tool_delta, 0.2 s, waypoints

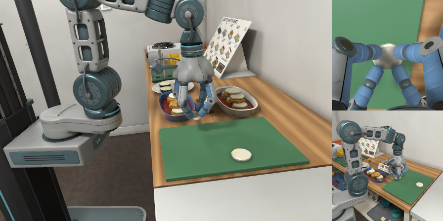R 60 297 635, 1 100 0, 62 0 78, 27, tips 0 -24 156, 24 0 156, 0 23 156, -23 0 156. Base. Camera 390, -3 42 91, 100 8 0

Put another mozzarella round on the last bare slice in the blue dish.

R543532500500501500485t500505498i492500497m500492497r508500497 B500500500
